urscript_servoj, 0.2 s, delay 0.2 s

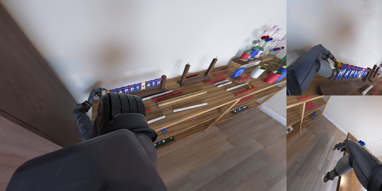R joints 72 48 -49 121 -121 102 -124, 512 -200 1177, 0 0 -100, 100 0 0, 96, tips 15 -12 123, 21 106 124, 4 106 125, -13 107 122, -28 104 102. L joints -28 9 107 66 127 -76 -39, -13 676 975, 99 9 -13, 1 -87 -50, 11, tips 15 -28 124, 15 -64 126, 7 -44 65, -10 -41 58, -22 -41 52. Torso joints 775. Base. Head 70 46. Camera 78 76 1487, 24 65 -72, 94 -34 0
servoj([1.2613, 0.8379, -0.8526, 2.1101, -2.1179, 1.7870, -2.1566]) # right
rq_move(0) # right
set_thumb([0.015, -0.012, 0.123]) # right
set_index([0.021, 0.106, 0.124]) # right
set_middle([0.004, 0.106, 0.125]) # right
set_ring([-0.013, 0.107, 0.122]) # right
set_little([-0.028, 0.104, 0.102]) # right
servoj([-0.4845, 0.1502, 1.8705, 1.1486, 2.2225, -1.3254, -0.6800]) # left
rq_move(225) # left
set_thumb([0.015, -0.028, 0.124]) # left
set_index([0.015, -0.064, 0.126]) # left
set_middle([0.007, -0.044, 0.065]) # left
set_ring([-0.010, -0.041, 0.058]) # left
set_little([-0.022, -0.041, 0.052]) # left
set_torso([0.775])
set_base([0.000, 0.000, 0.0000])
set_head([1.2223, 0.8008])

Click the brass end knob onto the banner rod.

servoj([1.2608, 0.8392, -0.8520, 2.1109, -2.1174, 1.7866, -2.1567]) # right
servoj([-0.5024, 0.1295, 1.8863, 1.1679, 2.2342, -1.3399, -0.6625]) # left
rq_move(186) # left
set_thumb([0.015, -0.015, 0.124]) # left
set_index([0.015, -0.078, 0.125]) # left
set_middle([0.007, -0.044, 0.067]) # left
set_ring([-0.010, -0.040, 0.061]) # left
set_little([-0.022, -0.040, 0.055]) # left
set_base([0.000, 0.000, -0.0001])
set_head([1.2197, 0.8002])
